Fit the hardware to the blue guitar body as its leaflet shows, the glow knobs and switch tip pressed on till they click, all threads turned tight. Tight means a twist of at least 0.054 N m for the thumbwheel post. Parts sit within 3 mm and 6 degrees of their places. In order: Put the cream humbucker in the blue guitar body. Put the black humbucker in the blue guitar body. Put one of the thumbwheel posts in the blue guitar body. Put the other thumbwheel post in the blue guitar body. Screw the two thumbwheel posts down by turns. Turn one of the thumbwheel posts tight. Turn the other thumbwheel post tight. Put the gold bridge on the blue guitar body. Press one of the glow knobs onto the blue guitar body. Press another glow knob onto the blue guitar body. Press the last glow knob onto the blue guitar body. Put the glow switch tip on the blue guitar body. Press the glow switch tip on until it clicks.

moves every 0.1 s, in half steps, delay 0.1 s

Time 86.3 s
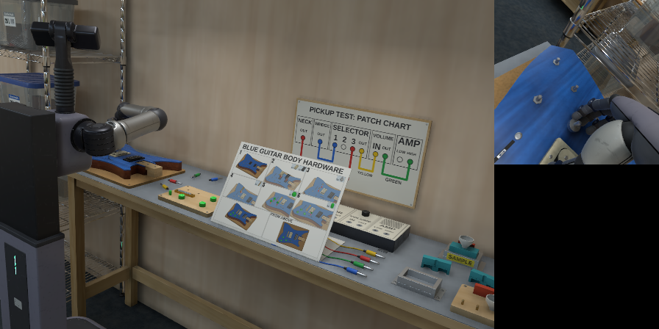C516 R361638759509597478420521556059t513505605i519578605m504576605r490574602e422587698

R571500602m499498500
R526500568r498497500
R480502518r499497500
R442502458
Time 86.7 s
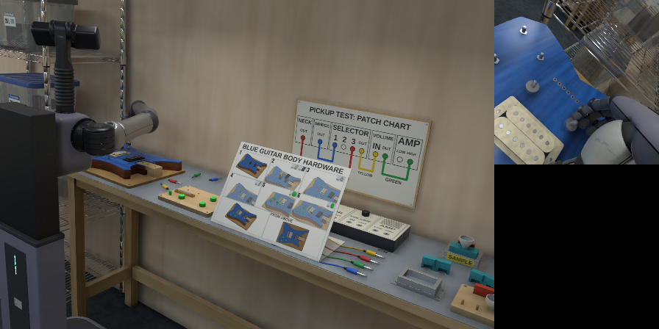C516 R371638774509597477420521556057t513505605i518575605m503574605r490574602e413591703

R419500412e546480478
R409498383e556474470
R419500378e550472470
R449500388e548476470
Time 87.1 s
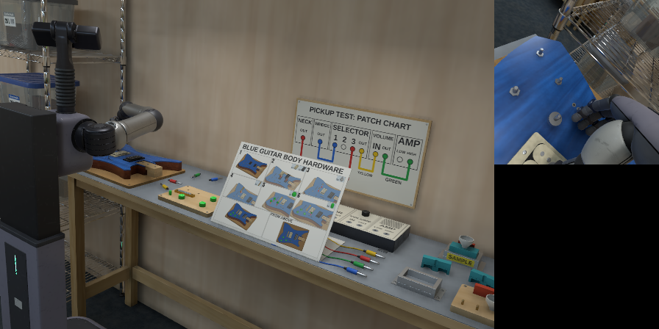C516 R359639762510597478420521557055t513505605i518573605m503573605r490573602e417589701

R486500422e542482472
R526498486e524500486
R556498550e500516502
R575500592e478528518
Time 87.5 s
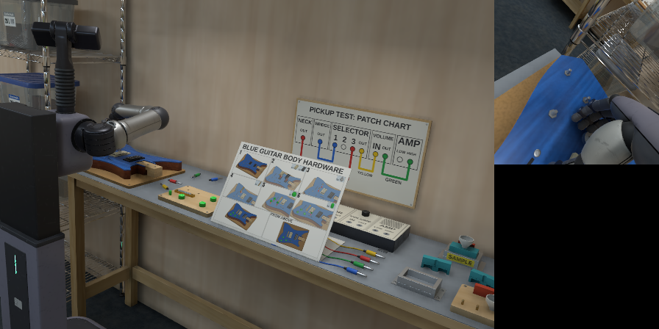C516 R356639752509597478420521557055t513505605i518573605m503573605r490578602e423585697

R589500615m500499500e458532530
R595502621m499495500
R579502606m500499500
R558500574r498497500
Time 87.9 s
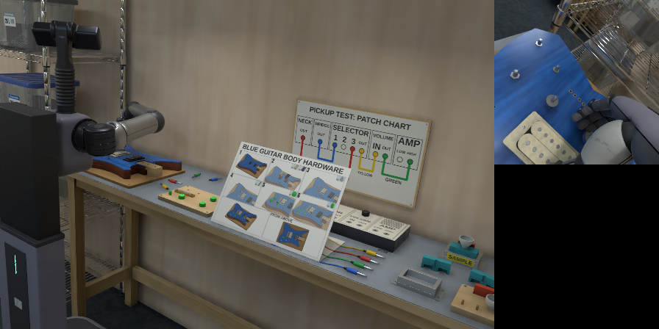C516 R368638768509597477420520556056t513505605i518573605m504575606r492579601e418590700

R538502540r499497500
hold
Ri499496501
Ri500499501
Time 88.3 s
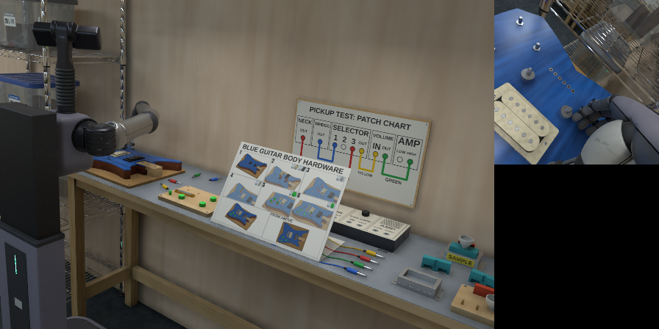C516 R375639776509597477420521557056t513505605i518573605m503573605r490574602e412591703

hold
R488498498
R466498492
R442498476
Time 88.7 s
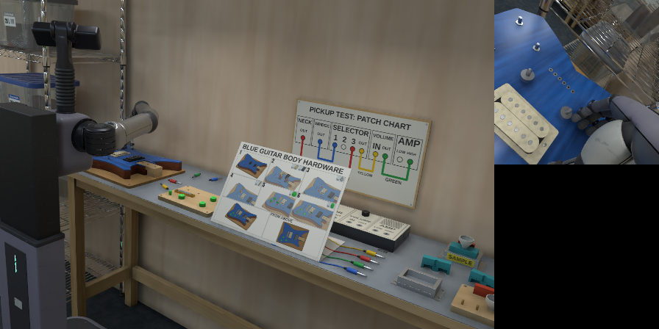C516 R374639776509597477420521557055t513505605i518573606m503573605r490574602e411591704

R422498442e530486486
R413500407i500500499e550480476
R411500381e556476472
R421500376
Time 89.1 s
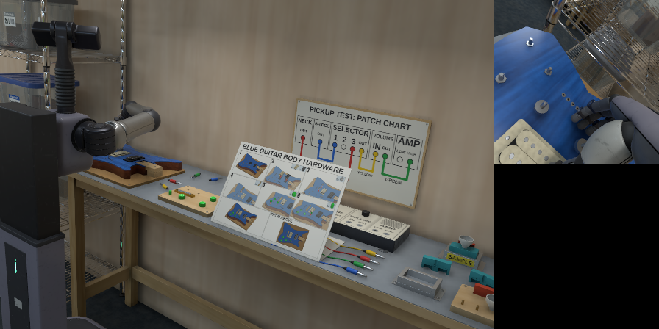C516 R362639767510597478420521557055t513505605i518573605m503573605r489574602e414589702

R449500386
R486500422
R528498488
R558498550e500520504
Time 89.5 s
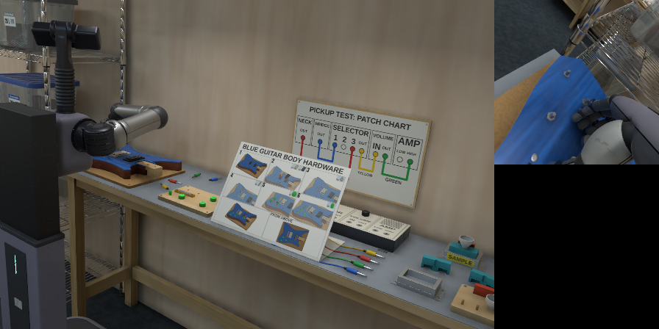C516 R355639751510597478420521557056t513505605i517573605m503573605r489575602e422585697

R577500594r500497501e478530518
R587500615e460536528
R595500621m498494500
R571500602i499497501m500499500
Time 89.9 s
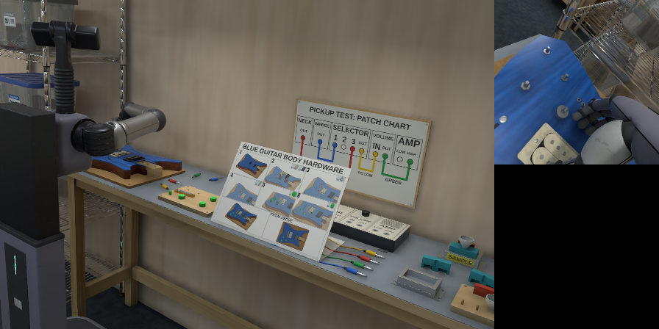C516 R366639764509597477420521556056t513505605i518575605m504574605r490574602e421588699

R526500568r498497500
R480502518r499497500
R442504460
R418500414e546476476
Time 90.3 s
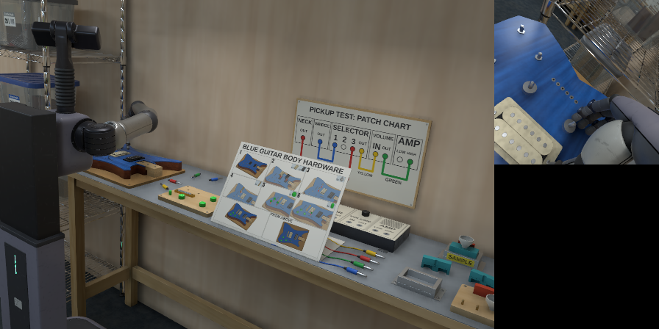C516 R369639774509597477420521556056t513505605i517573606m504574605r490574602e411591703

R409498383e556474470
R419500376
R449500386
R486500422
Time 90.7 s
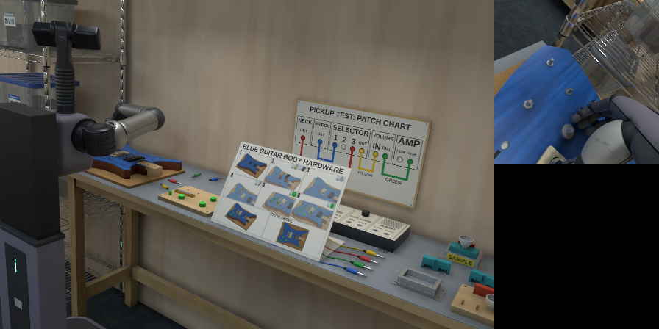C516 R356639757510597478420521557055t513505605i517573606m504573605r490574602e419587700

R528498488
R556498550e500522504
R575500592
R587500613r499494500
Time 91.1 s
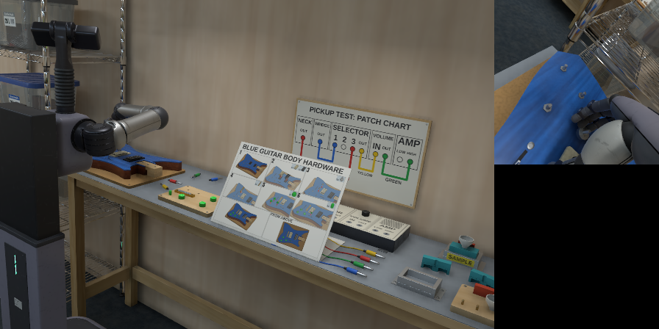C516 R358639755509597478420520556058t513505605i517573606m505578606r490577602e423585697

R595502621i499498500m498494500
R571502604m499498500
R526500568r498498500
R480502518r499497500
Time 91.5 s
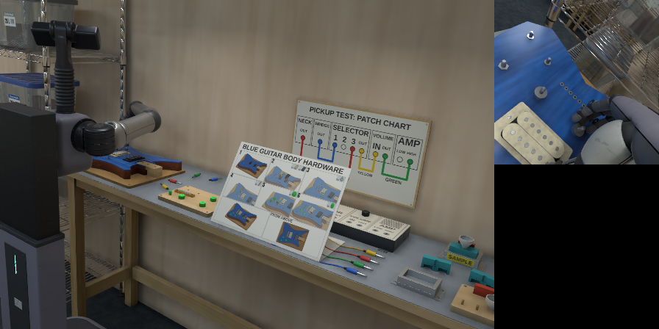C516 R370638772509597477420521556058t513505605i518574606m504577606r490575602e415590702

R442502458e516492494
R418498414e546484478
R409498383
R419498378
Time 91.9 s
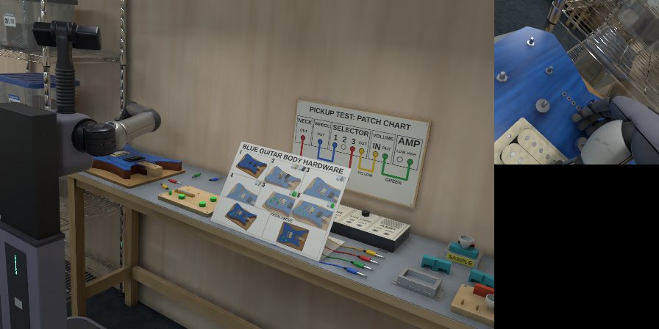C516 R363639767510597477420521557055t513505605i518573606m503573605r490574602e414589702

R449500386
R486500422
R528500488
R558500550e500522504
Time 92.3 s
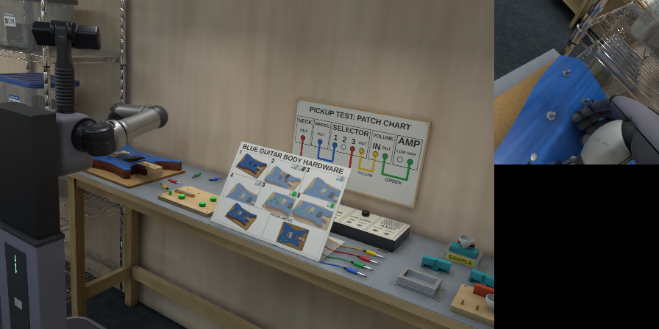C516 R355639751509597478420521557055t513505605i518573606m503573605r490575602e422584697

R575500592e478536520
R587500615m500499500
R595502621m499495500
R571502602
